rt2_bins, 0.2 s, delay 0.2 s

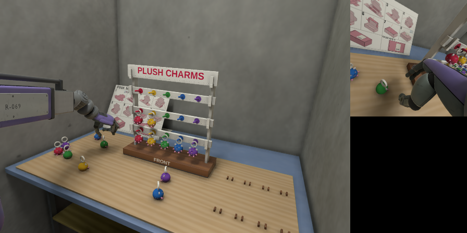R 705 249 112, 16 17 -97, 85 -52 5, 47, tips 15 17 122, 23 78 123, 7 79 123, -8 31 78, -18 32 70. Base. Camera 16 -500 515, 84 46 -30, 49 -87 4

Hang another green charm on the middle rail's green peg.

0 135 140 114 127 128 140 126 128 128 128 128 128 128 128 128 128 128 128 128 128 128 128 128 128 128
